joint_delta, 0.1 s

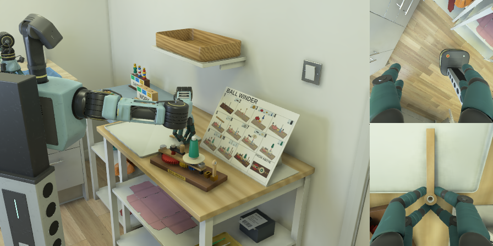R joints 64 76 -70 96 -97 85 -125, 456 -422 836, 1 0 -100, 81 -58 1, 11, tips 19 -15 131, 19 13 131, -19 5 131, -19 -8 131. L joints 79 97 -47 128 -68 114 -54, 302 370 1046, 0 0 -100, 0 -100 0, 112, tips 19 66 131, 19 -66 131, -19 -66 131, -19 66 131. Torso joints 627. Base. Camera -1065 -976 1620, 86 31 -40, 34 -94 0

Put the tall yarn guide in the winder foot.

R525496517514505560630489t500502500i500497499m500497499r500503498 B500500500
